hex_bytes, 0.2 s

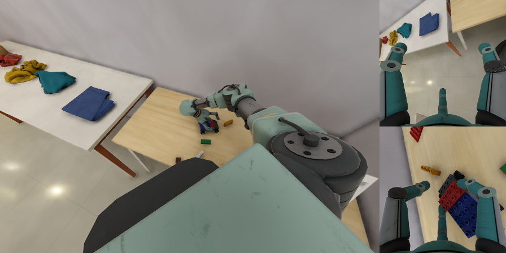R 156 685 519, 72 69 11, -68 73 -11, 64, tips 0 -38 147, 36 19 147, -36 19 147. L -564 261 -44, -5 66 75, 99 12 -4, 142, tips 0 82 147, 71 -41 147, -71 -41 147. Base. Head -32 55. Camera 757, 0 82 57, 100 0 0

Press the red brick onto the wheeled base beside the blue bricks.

7FF81980D800800800A768008008007F38007F980D8017F3800800800800800800000800800800800800800800800800800800800800800
